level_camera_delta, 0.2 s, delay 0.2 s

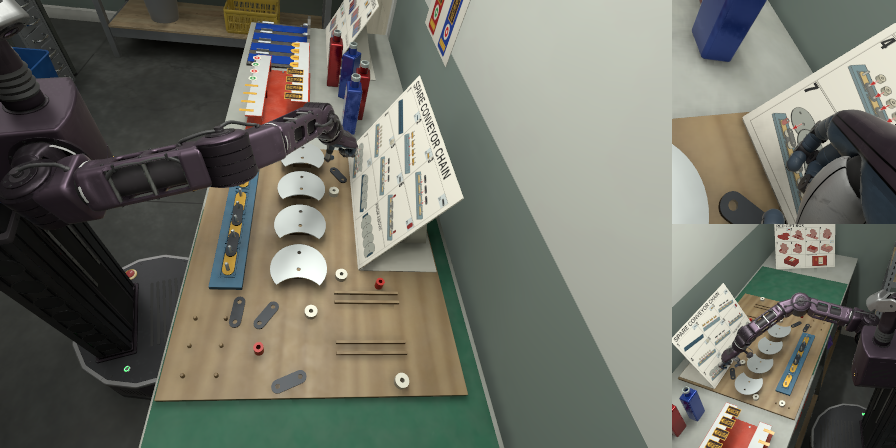R 74 635 734, -2 100 3, 80 0 60, 20, tips 13 17 90, 14 63 91, 5 37 62, -8 34 55, -18 33 50. Base. Camera 1527, 8 78 61, 99 -11 0

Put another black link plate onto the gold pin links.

R500504501501502500499t500500500i500500500m499500500r500500500l500500500 B500500500
